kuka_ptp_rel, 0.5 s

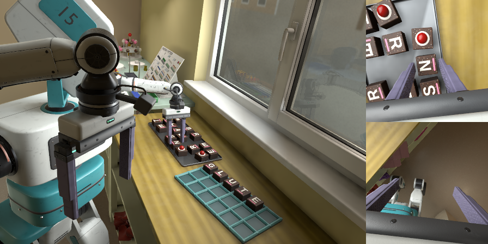R joints 155 28 -125 83 -37 102 -137, 401 -183 369, 0 0 -100, 0 -100 0, 128. L joints 91 136 -91 107 -80 85 -65, 135 602 43, 16 -12 -98, -58 -82 0, 56. Torso joints 275. Base. Camera 717 -503 726, -41 81 -42, 87 49 10

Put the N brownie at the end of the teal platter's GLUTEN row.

L: PTP_REL {A1 0.40, A2 0.24, A3 -2.17, A4 0.15, A5 -0.86, A6 -2.05, A7 -0.97}
L: GRIP(48.7)
